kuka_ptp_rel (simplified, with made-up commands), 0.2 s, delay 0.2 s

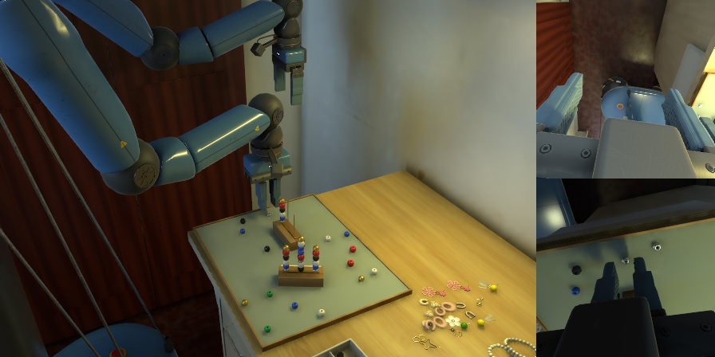R joints -23 14 82 0 -96 -70, 488 -41 47, 0 0 -100, 100 5 0, 20. L joints -1 38 70 0 -108 1, 645 204 196, 0 0 -100, 0 -100 0, 94. Torso joints 704. Base. Camera 141 -957 695, 30 80 -51, 93 -37 -3

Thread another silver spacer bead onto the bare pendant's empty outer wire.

R: PTP_REL {A1 -0.02, A2 0.05, A3 -1.70, A4 -0.01, A5 1.67, A6 0.01}
L: PTP_REL {A1 0.00, A2 -0.05, A3 0.12, A4 0.00, A5 -0.05, A6 0.00}
